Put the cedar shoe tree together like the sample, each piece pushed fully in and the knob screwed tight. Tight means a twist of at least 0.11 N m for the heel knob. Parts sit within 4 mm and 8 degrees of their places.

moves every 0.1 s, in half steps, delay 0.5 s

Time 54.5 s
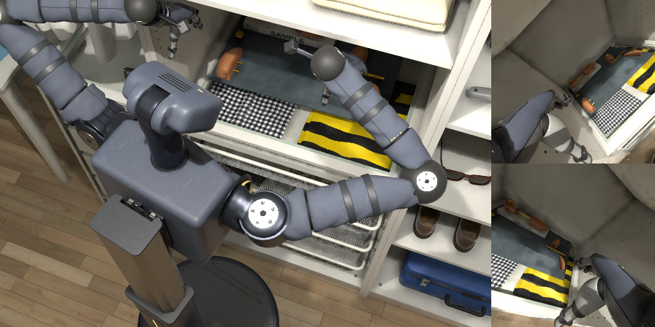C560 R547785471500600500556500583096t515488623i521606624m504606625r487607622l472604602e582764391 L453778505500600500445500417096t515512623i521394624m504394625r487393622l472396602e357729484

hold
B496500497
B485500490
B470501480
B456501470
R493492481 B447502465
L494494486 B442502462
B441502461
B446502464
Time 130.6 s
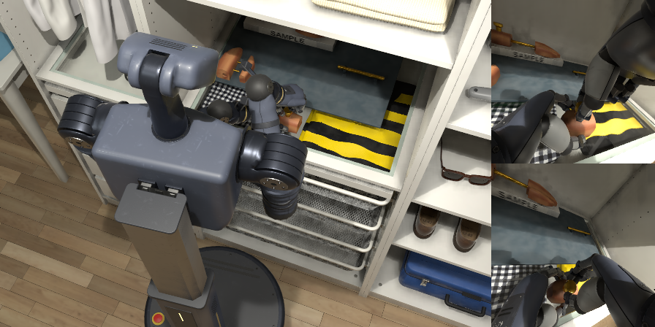C560 R519847497500600500586500552022t515528624i524564625m507565625r490542556l478542551e511850423 L520860497577556469462501407046t516484624i524423625m507422626r490457556l478458551e401849457

R499500502501386502500
R499500502501386502500
R500498500499384502500e588458520
R502498501499384502500i500501500m500501500r500500502l500499502
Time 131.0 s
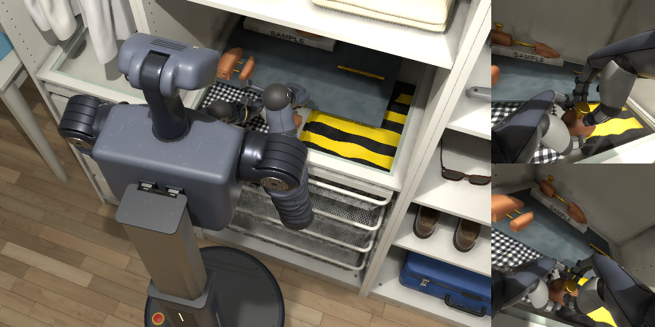C560 R520847497501600499530501596027t515525624i524567625m506567625r490542557l478542551e527849414 L520860497577556469462501407046t516484624i525423626m507422626r490457556l478458551e401849457

R501498502501386502500r500499502l500499503e555460555
R501498502501386502500r500499503l501498502
R499498502499384502500i500501500r501498503l501498503e553442579
R499498504499384502500r501498503l501499503e568416585
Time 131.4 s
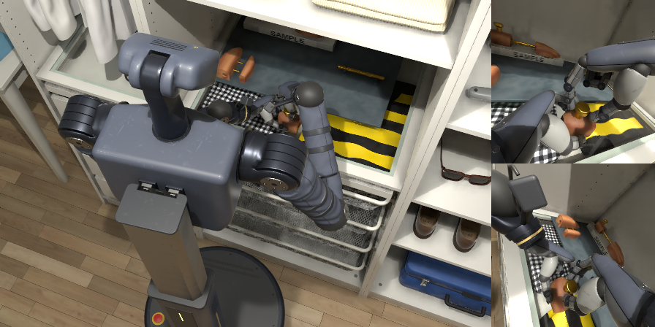C560 R520848497501600499449501586027t515525624i524566625m506568625r490542557l478542551e548841413 L520860497577556469463501407046t516484624i525423626m507422626r490457556l478458551e401849457

R501500502499394502500t500504500i500496500m500496500r500500506l500499506e559410581
R504500501499432504500t500499500e535436553
R502498501499480502500i500496500m500495500e522464517
R502500501500540500500t501508498i499498499m500498499r500501500l501501500
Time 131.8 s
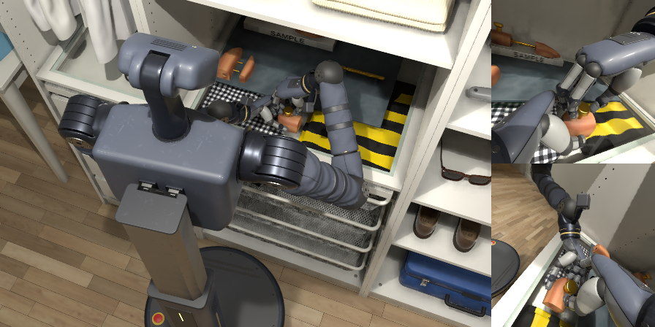C560 R519847497501600500402501519028t515525624i524568625m506568625r490540560l478540554e559832427 L520860497577556469463501407046t516484624i525423626m507422626r490457556l478458551e401849457

R502500499500588500500t502522494i498492497m499492496r500500497l501501498e533500426
R502500499499610502500t504533488i498486495m499487494l501500497
R501500498499614502500t504532487i498485494m499486493r500500497l501500497
R500500500500614500500i498484494m500484493r500500497
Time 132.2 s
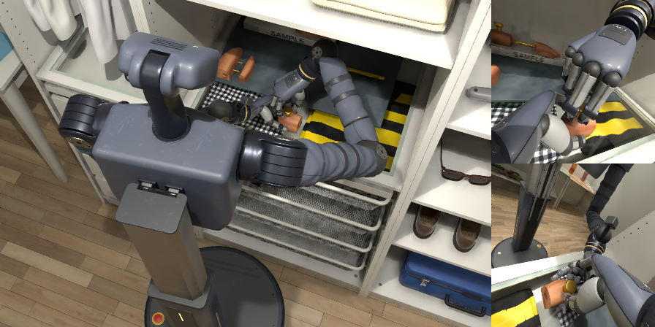C560 R519847497500600500405500470025t515525624i524564625m506565625r490540566l478539560e568818438 L520860497577556469462501407046t516484624i525423626m507422626r490457556l478458551e401849457

R498500499502614501500t504528489i498484495m500485494r500500497l501500498e495518434
R498500499502614501500t504526490i498486495m500486494r500500497l500500498
R498500499502614501500t504523492i497488496m499487495r500500497l500500498
R499500502500614500500t505520494i497490497m499490497l500500498e431570504
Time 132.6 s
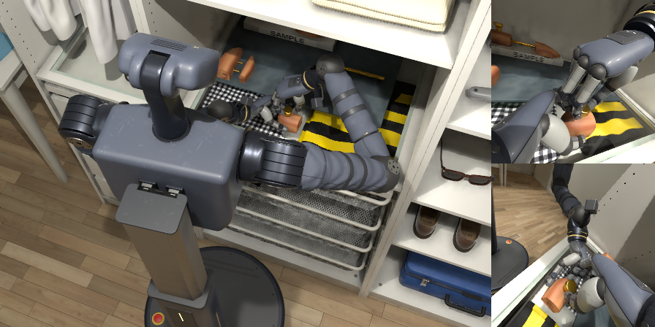C560 R520847497500600499409501541019t514530623i524564625m506564624r490540563l479539557e574818421 L520860497577556469462501407046t516484624i525423626m507422626r490457556l478458551e401849457

R499500502500614500500t505517495i498491497m499491497r500501498l500501498
R499502502500616500500t504516495r500501498l500501498
R499500502501610498500t503515496i499491498e389566554
R500500500499584498500t503514496i499492498m500492497r500501499l500501499
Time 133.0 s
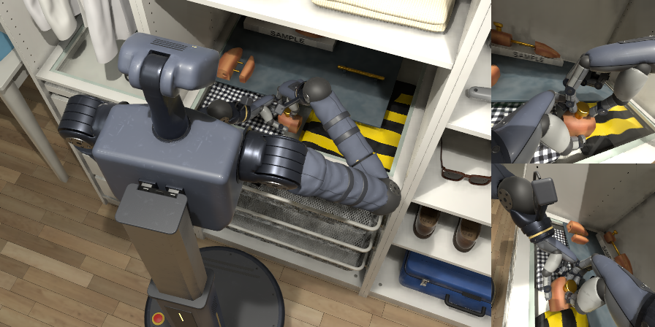C560 R520847497500600500468500595019t513530623i524563625m507564625r490540560l479539554e570824412 L520860497577556469462501407046t516484624i525423626m507422626r490457556l478458551e401849457

R499500502500558500500m500493497e403540529
R499500502500546500500t503513496r499501499l500501499e357550506
R500500500498546499500i498493498r499501499e334542502
R500502500496544499500m500494498r499501499e355522506
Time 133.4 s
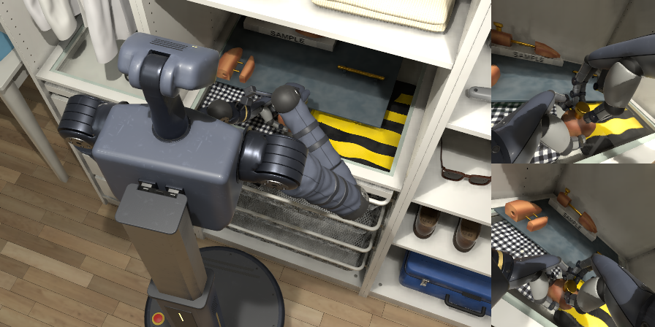C560 R519847497499600501555500584019t514529624i524564625m506564625r490541557l479540552e550840419 L520860497577556469462501407046t516484624i525423626m507422626r490457556l478458551e401849457

R500502500499528498500r500501499e415508506
Rt502514496
R501502498498502499500t502515496i499492497m500493497r500501500
hold
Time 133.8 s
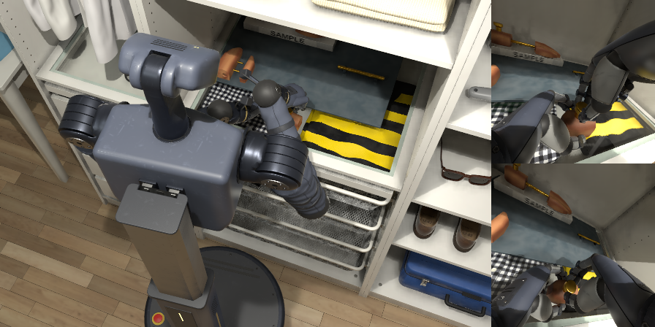C560 R520847497499600501578500563020t515529624i524564625m506563625r490542556l478542551e523849422 L520860497577556469462501407046t516483624i525423626m507422626r490457556l478458551e401849457

hold
R500500500500506500500t501512497i499493498m500494498e487500501
R500500500500504500500t500504499i499497499m500498499e482500497
R500502500500462500500t500499500i500501500m500501500
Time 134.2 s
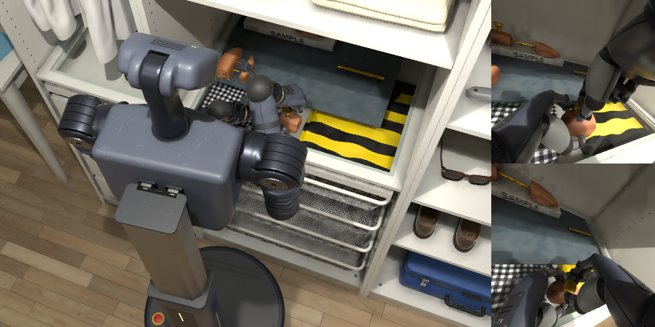C560 R519847497500600500585500553020t515529624i523564625m506563625r490543556l478542551e512850423 L520860497577556469462501407046t516484624i525423626m507422626r490457556l478458551e401849457

R502502501500414500500t500498500i500502500m500502500
R502500501500392500500t500497500i500503500m500503500
R502500501502388501500i500502500
R500500500502386501500m500501500
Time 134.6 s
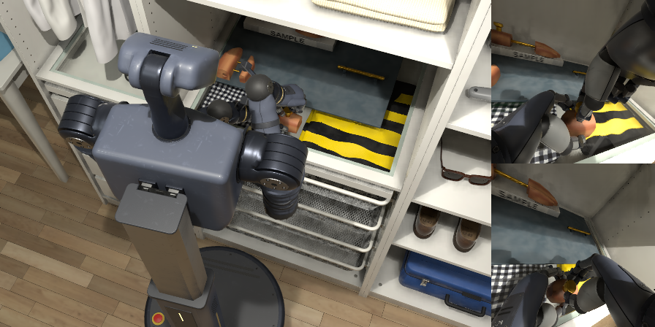C560 R519847497500600500586500551020t515529624i524564625m506564625r490543556l478542551e510850423 L520860497577556469462501407046t516484624i525423626m507422626r490457556l478458551e401849457

R500500500500386500500m500501500r500500503l500499501
R502498501499386502500r500497506l501498505 Lt502462488
R503498503501386502500r500498505
R503500503501386502500r500499504e578456534
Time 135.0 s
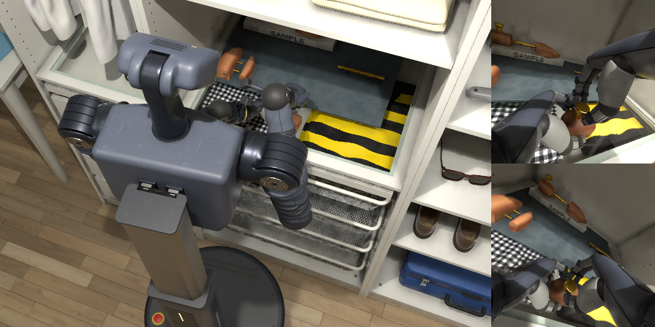C560 R519848497500600499532500595026t515526624i524568625m506567625r490543556l478542551e526849414 L520860497577556469463501407046t516484624i525423626m507422626r490457556l478458551e401849457

R502500501499388502500i500501500m501501500r500500502l500500503
R501498502499388502500r500499503l500500503e543460570
R501498502499386502500r500500502l500499502e545448579
R499498502499384502500r500500502l500500502e556428584
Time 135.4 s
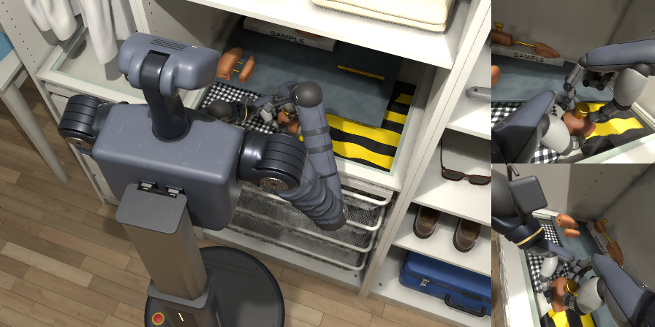C560 R519848497501600500450501587027t515526624i524568625m506568625r490541561l479540555e548841413 L520860497577556469463501407046t516484624i525423626m507422626r490457556l478458551e401849457

R503500503499392502500t500503500i500497500m500497500r500500502e554416581
R503500503498428501500t500499500i500496500m500496500e534436557
R504500501498474501500i500496500m500496500e523462523
R502500499500536500500t500501500i500501500m500501500
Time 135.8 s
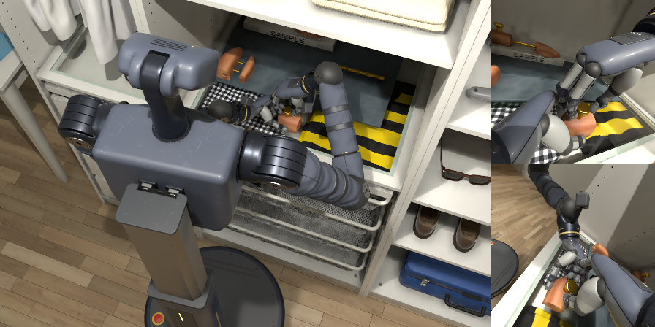C560 R519847497501600500402501521028t515525624i524569625m507569625r490540564l478539558e559832426 L519860497577556469463501407046t516484624i525423626m507422626r490457556l478458551e401849457

R502500499500586500500t501511498i499497499m500497499r500500499l501500499e532500428
R502500499500610500500t502523493i499491497m499491496r500500497l501500498
R500500500501614502500t504533487i498484495m499485494l501500497
R500500500501614502500t504532486i498484494m499484492r500500497
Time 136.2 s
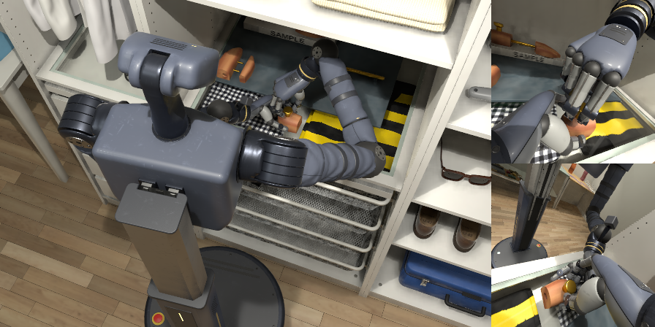C560 R519847497500600500405500469025t515525624i524565625m507565625r490540566l478539559e567819438 L519860497577556469462501407046t516484624i525423626m507422626r490457556l478458551e401848457

R499500502500614500500t504531487m499484493r500500497l501500498e493522434
R499500502500614500500t504529488i498485495r500500497l500500498
R499500502502616501500t503526490i498487496m500486495r500500497l500500498
R499500502502616501500t503524491i498488496m501488495r500500497l500500498e432568500
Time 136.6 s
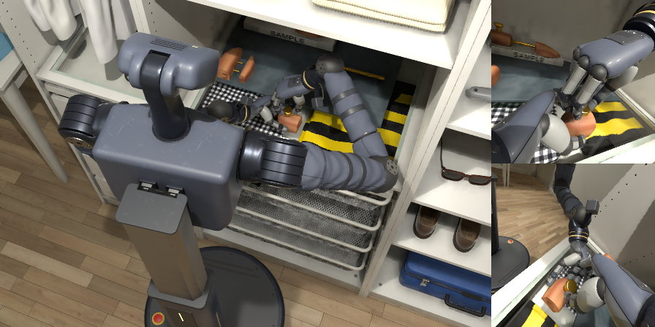C560 R520848497501600500408501539019t515530623i524564625m506565624r490540564l479539557e573819421 L520860497577556469462501407046t516484624i525423626m507422626r490457556l478458551e401849457

R499500502500616500500t503521493i497490497m500489496r500501497l500501498
R501500502501616498500t502519494i497491497m500490496l500501498
R501500502501612498500t502517495m500491497r500501498l500501498e386564551
R500500500501588498500t502517495i498492498m500492497r500501499
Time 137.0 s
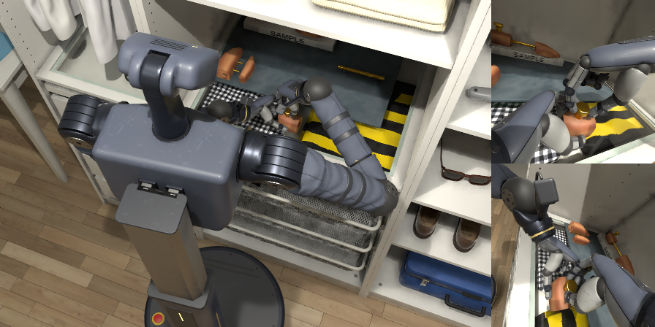C560 R520848497500600499466501594018t515531623i525563625m505564624r490540560l479540555e569826412 L520860497577556469462501407046t516484624i525423626m507422626r490457556l478458551e401848457

R499500502500562500500t502517495i499492498r500501499l500501499e397540527
R501500502500550500500t502516495r499501499e360546511 Lt503462488i497521495
R502500501500548500500r499501499e341538504
R500502500499546498500t501511497i499495498m500495498e364518506
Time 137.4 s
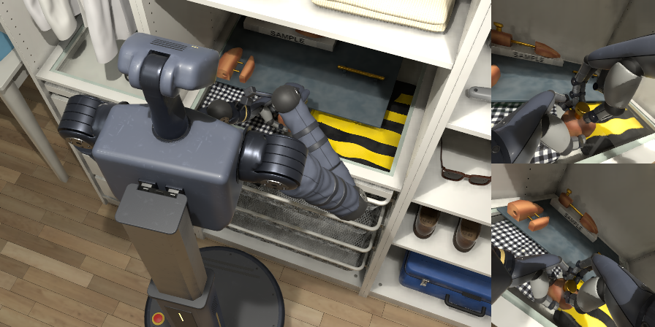C560 R519847497500600500547500588019t515530624i524564625m506564624r490541557l478541552e549840419 L520860497577556469462501407046t516484624i525423626m507422626r490457556l478458551e401849457

R500502500499534498500t500503499i499499499m500498499r501500500e411504508
R502500499498510499500t500499500i500501500m500501500
R504502499500458500500t500497500i500502500m500502500
R504502499500412500500t500497500i500502500m500503500
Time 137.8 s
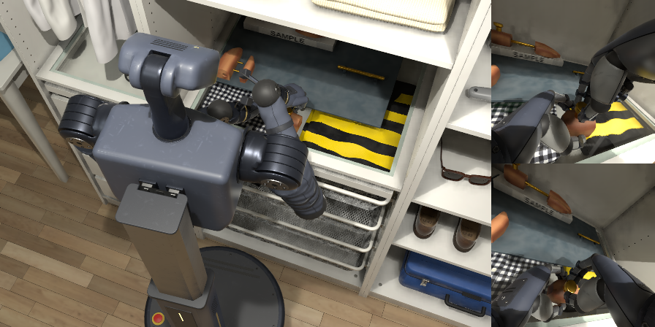C560 R519847497499600501578500563019t515530624i524564625m506564625r490542556l478542551e522849422 L520860497577556469462501407046t516484624i525423626m507422626r490457556l478458551e401849457

R502500499501392498500t500498500i500502500m500502500
R500500500500386500500
R500500500500386500500t500499500i500501500r499500503l500499501
R502498501501386502500r499499504l501498505
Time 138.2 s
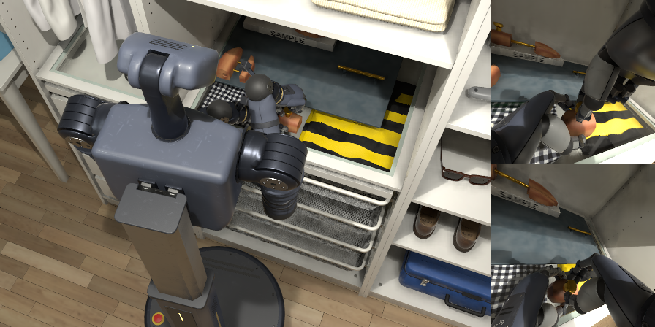C560 R519847497500600500579500561023t515528624i524565625m506566625r491542556l478542551e513850421 L520860497577556469462501407046t517484624i525423626m507422626r490457556l478458551e401849457

R502498501501386502500i500501500r500497505l500499504
R501498502501386502500m501501500r500499505l500499503e586458518
R501500502501386502500r500500504l500500502
R501498502499386502500r500501503e555460555
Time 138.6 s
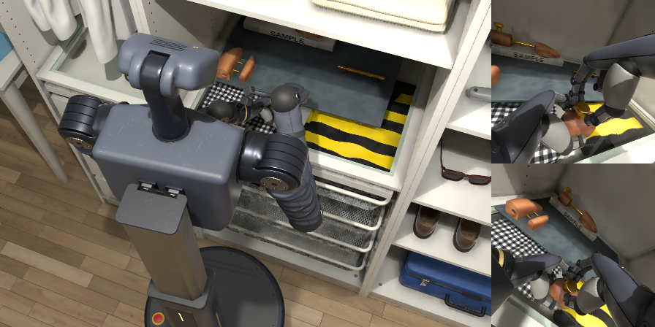C560 R519848497501600499509501600027t515526624i524567625m506568625r491542557l478541551e533848412 L520860497577556469462501407046t517484624i525423626m507422626r490457556l478458551e401849457

R501498502499386502500r500500502l500500502
R499498502499386502500r500500502e542450580
R499498502499386502500l500500502e558426583
R501498502499396502500t500499500i500496500m500496500l501499502e557414580
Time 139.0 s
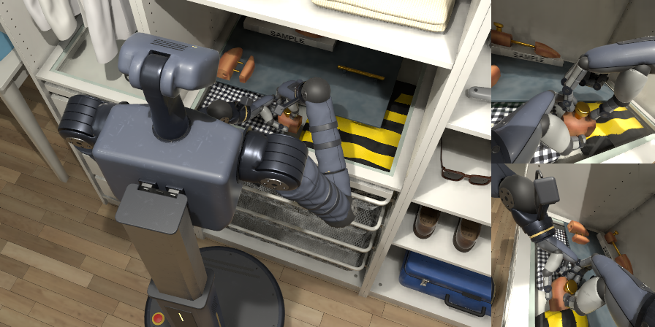C560 R519848497501600500432501573028t515525624i524568625m506569625r490540563l478540556e552839415 L520860497577556469463501407046t517484624i525423626m507422626r490457556l478458551e401849457

R506500502499432502500e535438553
R504500501499478502500i500496500m500496500e522466517
R500500500499540502500t501504500i499500500m500499500
R500500500500590500500t502516497i499494499m499494498r500500498l500501498e531500426
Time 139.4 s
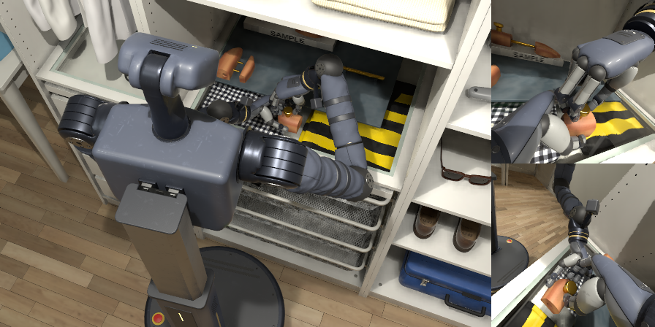C560 R519848497501600500400501498029t515525624i524568625m507569625r490540566l478540558e563827431 L520860497577556469463501407046t517484624i525423626m507422626r490457556l478458551e401849457

R502502499500610500500t503529491i498487496m499488495r500500497l501500497
R502500499499614502500t504534486i498483494m499484493r500500497l501500497
R500500500499614502500t504530487i498485494m500485493r500500497l501500497
R498500499502614501500t504528490i497484495m500485494r500500497e493522434
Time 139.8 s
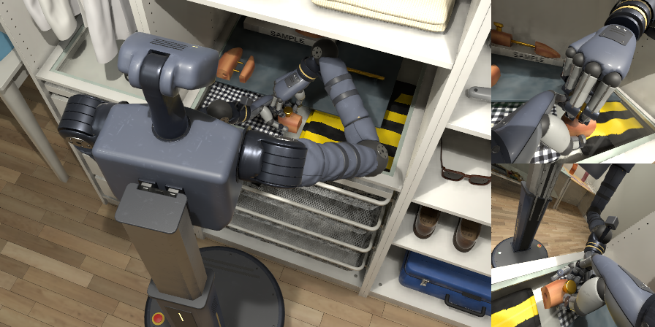C560 R519847497500600500402500481025t515525624i524565625m507565625r490540566l479539560e569819435 L520860497577556469462501407046t517484624i525423626m507422626r490457556l478458551e401849457

R498500499502614501500t504524492i497486496m500486495r500500497l500500498
R498500499502616501500t504521493i497488496m499489496r500500497l500500498e450556478
R499502502500616500500t505517495i498491497m499491497l500500498
R499502502500616500500t504513496i499493497m499492497r500501497l500501498
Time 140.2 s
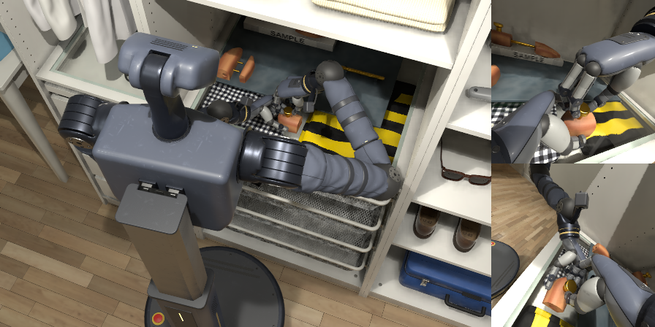C560 R520848497500600499419501559018t514530623i524563625m506564624r490540563l479539556e574819417 L520860497577556469462501407046t517484624i525423626m507422626r490457556l478458551e401848457

R499502502500616500500t504511497i499494498m500494498
R499500502500610500500t503510497l500501499e384564553
R499500502501586498500t502511497i498493498m500494498r499501499l500501499
R497500503501564498500t502514496i498492498m500493497e385542526
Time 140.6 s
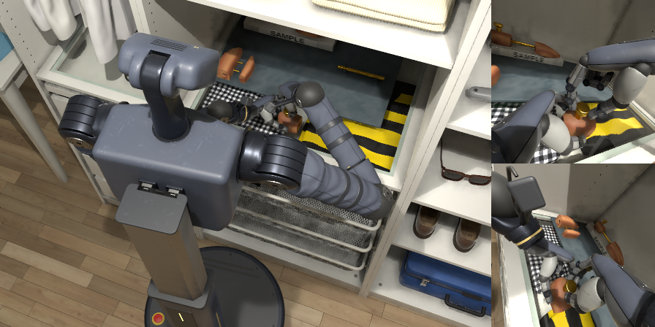C560 R520848497500600500489500599019t514530624i524563625m506564625r491540559l479539553e565830412 L520860497577556469462501407046t517484624i525423626m507422626r490457556l478458551e401849457

R499500502500552500500t503515496i499491498m500492497r499501499l500501499e346546509
R500500500498550499500t503516496r500501499e332536505
R499502498498540499500r500502499e378516508
R498502499498522499500
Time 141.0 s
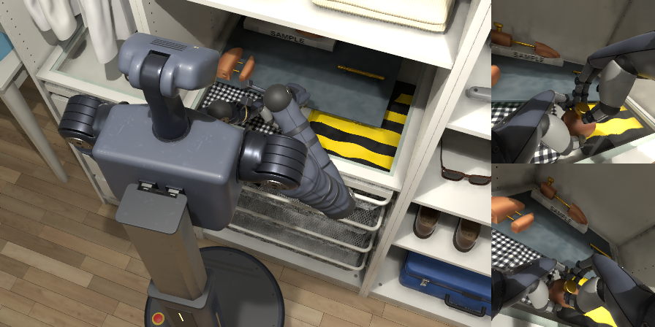C560 R520848497499600501560500580020t515529624i524564625m506564625r490541557l479541552e544842421 L520860497577556469462501407046t517484624i525423626m507422626r490457556l478458551e401849457

Rt503513496i498493497m500493497
Rt503512497i498493498m500494498
Rt503511497i498494498
R500500500500504500500t501506499i499497499m500497499e490500499
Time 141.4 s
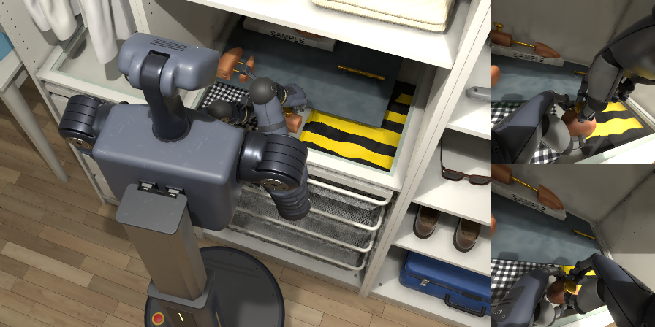C560 R519847497499600501583500555019t514529624i524563625m506563625r490543556l478542551e515850423 L519860497577556469462501407046t517484624i525423626m507422626r490457556l478458551e401849457

R500500500501508498500t499500500i500499500m500499500e477500500
R500502500499484498500t499499500i501501500m500501500e495502486
R502502501498436499500t500498500i500502500m500503500
R504502499499400502500t500497500i500503500m500503500
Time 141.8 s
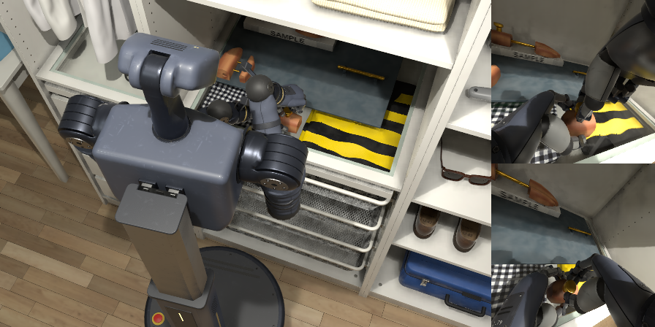C560 R519847497500600500585500553020t515529624i524564625m506564625r490543556l478542551e513850423 L519860497577556469462501407046t517484624i525424625m507422626r490457556l478458551e401849457

R502500499499388502500
R502500501500386500500i500502500e606482461
R501500502502386501500r500498502l500499502
R502500501501386502500m500501500r500499504l501497503
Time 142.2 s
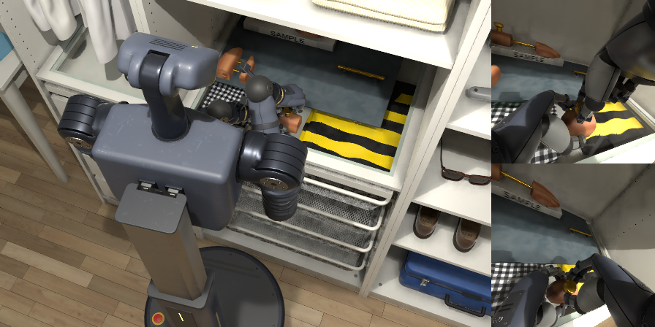C560 R519848497501600499574500567024t514527624i524565625m506566625r490543556l478542551e514850420 L519860497577556469462501407046t517484624i525424625m507422626r490457556l478458551e401849457

R502498501499388502500r500499503l500499504e595462508
R504498501499388502500t501500500r500499506l500499503
R501498502499386502500l500501504e566458545
R501498502499386504500r500499505
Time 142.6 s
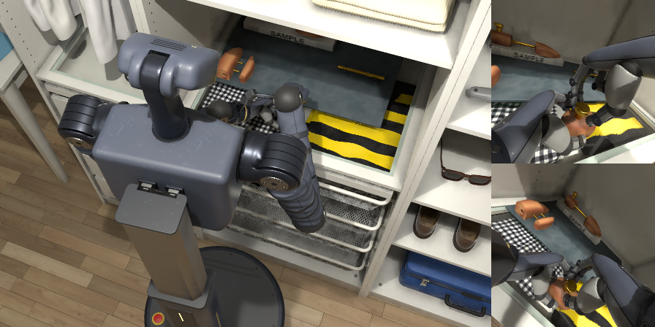C560 R519848497502600499500501600028t514525624i524568625m506568626r490543556l478541551e535847412 L519860497577556469463501407046t517484624i525424625m507422626r490457556l478458551e401848457

R501500502499386504500r500499503l500500502
R501500502499386502500r500500502l500500501e546442581
R501498502500386500500r500500501e557418586 Lt501462488i496521495m499520494
R503498503499408502500t500505500i500495500m500494500l501499502e549422572
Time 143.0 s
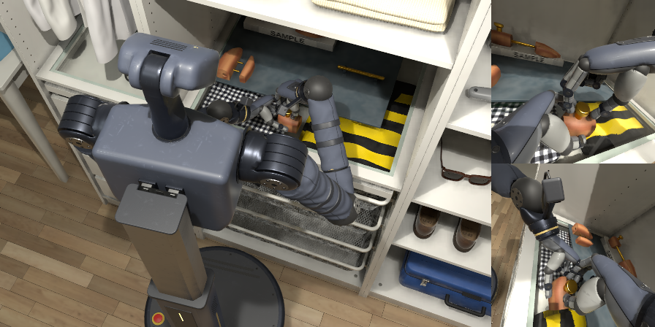C560 R520848497502600500426502567029t515525624i524568625m506569626r490541563l478540556e553838417 L519860497577556469463501407046t517484624i525424625m507422626r490457556l478458551e401849457

R506500502498448501500t499500500e526450542
R502500499498504499500t500504499i499497499m500498499e524474496
R502500499500564500500t501513496i499495498m500496497r500500498l500500498e531492446
R502502499500602500500t502522494i498491497m500492496r500500497l501500497
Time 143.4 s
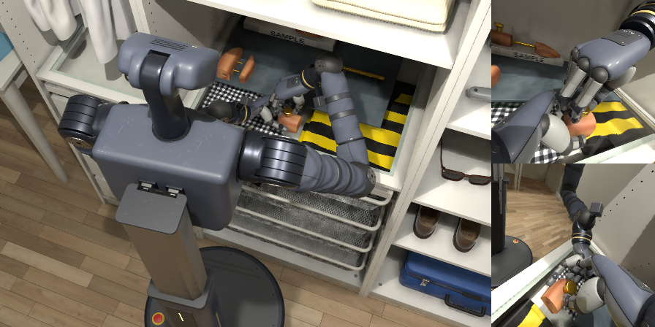C560 R519848497501600501402501481029t515525624i524568625m506568626r490540566l478540558e564825433 L520860497577556469463501407046t516484624i525423625m507422626r490457556l478458551e401849457

R502502501502614501500t503527491i498488496m499488495r500500497
R500500500502614501500t504528489i498486495m499487494r500500497l501501497
R500500500502614501500t504527490i498485495m499486494r500500497
R499502502502614501500t504525491i498486496m500486495r500500497l500500498e487528442
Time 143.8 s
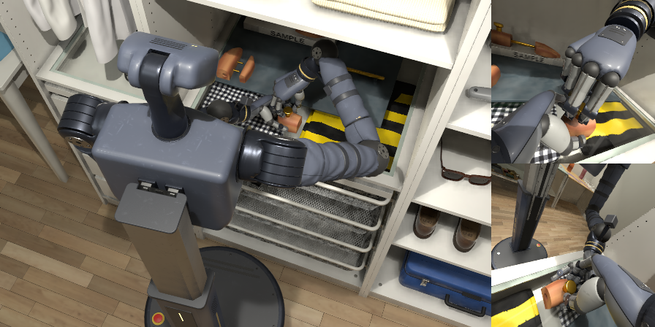C560 R520848497501600500401501488022t515528624i524564625m506565625r490540566l479539559e570818433 L520860497577556469462501407046t516484624i524423625m507422626r490457556l478458551e401848457

R499502502502614501500t504523492i498487496m500487495r500500497l500500498
R499502502502616501500t504521493i498489497m500489496l500500498e442562486
R501502502502616501500t504518494i498490497m500491497r500501497l500501498
R501502502500616500500t503516495i498491497l500501498
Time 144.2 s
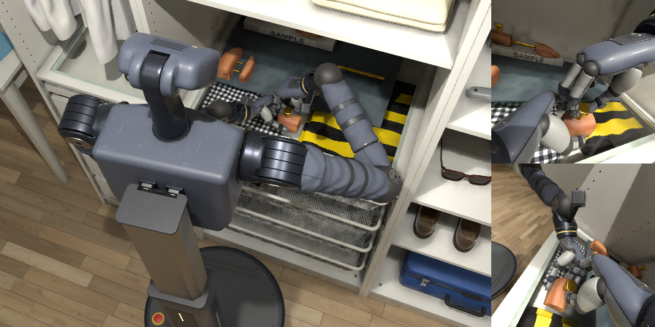C560 R520848497501600499424501565018t514531623i524564625m505564624r490540562l479540555e574820416 L520860497577556469462501407046t516484624i524423625m507422626r490457556l478458551e401848457

R501502502500616500500t503515495i498491497m500492497
R499500502501602498500t502514496i498492497m500493497r500501499l500501499e391558551
R499500502501576498500t502513497i498493498m500494498e402542539
R499500502501558498500t502514496r499501499e374546519
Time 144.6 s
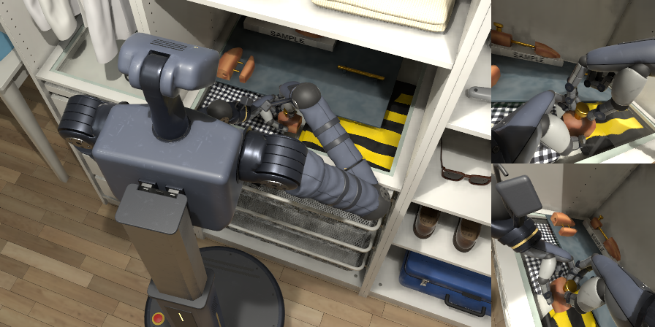C560 R520848497500600500497500600019t515530624i524564625m506564625r490540558l479540553e563831412 L520860497577556469462501407046t516484624i524423625m507422626r490457556l478458551e401848457

R502500501500550500500t504515496i499492498m500493498r499501499e341544506
R501502498498548499500e343530504
R501502498499534498500e401510506
R502502499499516498500
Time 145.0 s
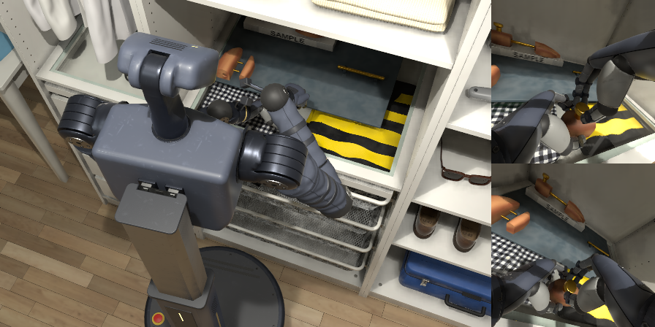C560 R519847497500600501566499575020t514529624i523563625m506564625r490542557l478542551e542843422 L520860497577556469462501407046t516484624i524423625m507422626r490457556l478458551e401849457

Rt506513497i498494498r500501500
Rt507512497m500493497
Rt506510498i499495499m500495498
R502502501499496502500t502505499i500498499m500498499
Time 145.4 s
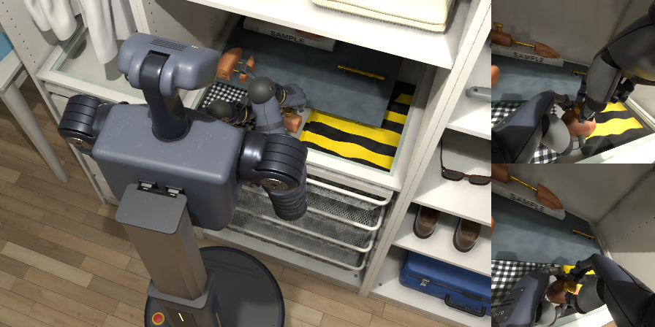C560 R519847497500600500584500555019t512530624i524563625m506564625r490542556l478542551e514850423 L520860497577556469462501407046t516484624i524423625m507422626r490457556l478458551e401849457

R502502499499486502500t499500500i501500500m500501500r500499500
R502504499499454502500t499499500i500502500m500502500
R502504501500416500500t499497500i500503500m500503500
R502502501500396500500t500496500i499503500m500504500
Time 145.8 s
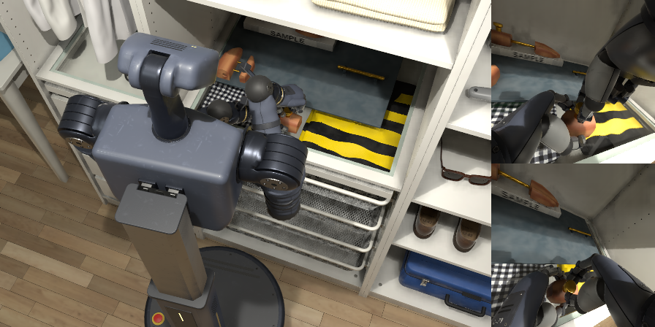C560 R519847497501600500584499554020t513529624i524563625m507564625r490543556l478542551e513850423 L520860497577556469462501407046t516484624i524423625m507422626r490457556l478458551e401849457

R502500501502390501500e603482456
R500498500501390502500
R500498500501392502500t502504500i500498500m500497500r500498508l501498507
R501498502501426502500t502506500i500495500m500495500r500498510l501497509
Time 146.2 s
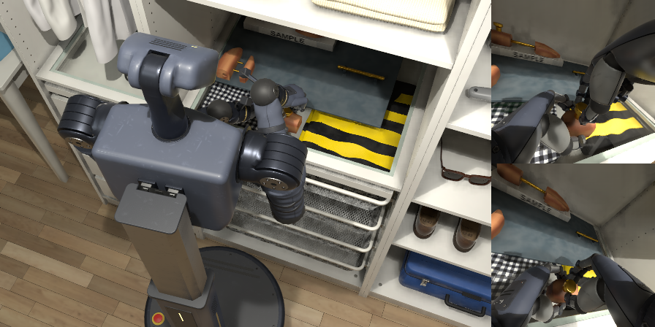C560 R520848497500600499562501579024t512527624i525566625m507566625r490542556l478542551e520850417 L520860497577556469462501407046t516484624i524423625m507422626r490457556l478458551e401849457

R501498502501470502500m500495500
Rt501505500i500501500m499500500
Rt501510497i499495498m499495498r500501500l500501500
Rt503524492i498487496m499488495r500500497l500500498
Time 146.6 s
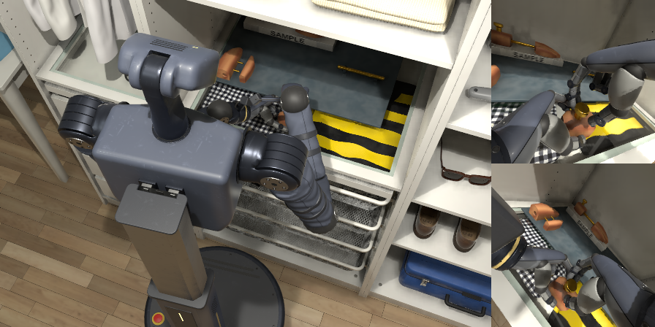C560 R520848497501600499487501599028t513525624i524568625m507569625r490541558l479541553e542845411 L520860497577556469462501407046t516484624i524423625m507422626r490457556l478458551e401849457

R500500500500502500500t505535484i497481493m500482491l501500497
R499500502500526500500m500482492r500500497l501500497
R498500501500558500500t504534484i497481493m499482492r500500497
R498500501500578500500i497482494r500500497l501500497
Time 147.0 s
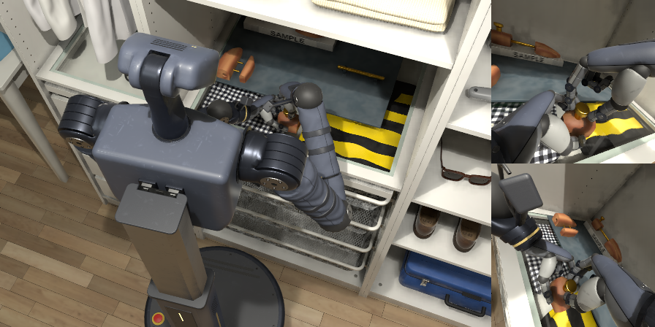C560 R520848497500600500474500596022t514529624i524566625m506566625r490540566l479539560e545843411 L520860497577556469462501407046t516484624i524423625m507422626r490457556l478458551e401849457

R497500503500582500500t508532485i497484494r500500497
R499500504500556500500t511530487i497486495m500483492r500500497l500500498
R501498502501524498500t513528489i497488496m500484493r500501497l500500498
Rt515526490i497490497m500485494l500501498
